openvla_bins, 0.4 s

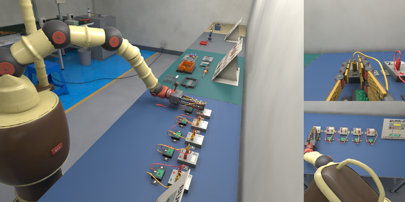R 279 22 1163, 91 32 -26, -38 43 -82, 20. Base. Camera 639, 5 -86 -50

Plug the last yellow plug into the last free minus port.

114 112 126 142 116 152 39 128 128 128
